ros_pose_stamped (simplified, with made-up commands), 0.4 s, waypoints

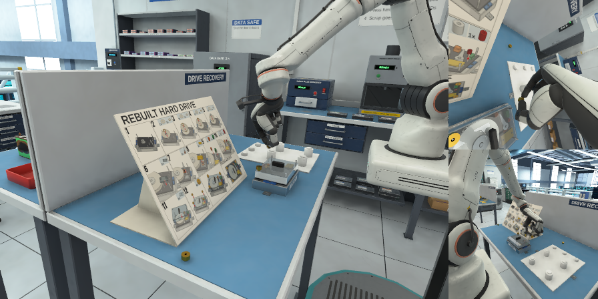R 505 161 91, -29 -20 -94, 67 -74 -5, 2, tips 25 49 155, 26 81 157, 9 64 89, -14 61 79, -31 60 72. Base. Camera 218 1053 369, 45 -84 -31, -88 -48 4
pose: {position: {x: 0.5049, y: 0.1605, z: 0.0907}, orientation: {x: 0.916, y: 0.358, z: -0.175, w: 0.039}}
gripper: {position: 0.0017}
thumb: {thumb_x: 0.0248, thumb_y: 0.0494, thumb_z: 0.1549}
index: {index_x: 0.0256, index_y: 0.0810, index_z: 0.1574}
middle: {middle_x: 0.0093, middle_y: 0.0640, middle_z: 0.0890}
ring: {ring_x: -0.0140, ring_y: 0.0612, ring_z: 0.0794}
little: {little_x: -0.0310, little_y: 0.0595, little_z: 0.0720}
base: {forward: 0.0000, left: 0.0000, turn_left: 0.000}

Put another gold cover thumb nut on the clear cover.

pose: {position: {x: 0.4864, y: 0.1749, z: 0.0803}, orientation: {x: 0.835, y: 0.509, z: -0.171, w: 0.116}}
gripper: {position: 0.0005}
thumb: {thumb_x: 0.0259, thumb_y: 0.0609, thumb_z: 0.1494}
index: {index_x: 0.0276, index_y: 0.0696, index_z: 0.1513}
middle: {middle_x: 0.0093, middle_y: 0.0640, middle_z: 0.0893}
ring: {ring_x: -0.0143, ring_y: 0.0611, ring_z: 0.0797}
little: {little_x: -0.0306, little_y: 0.0591, little_z: 0.0723}
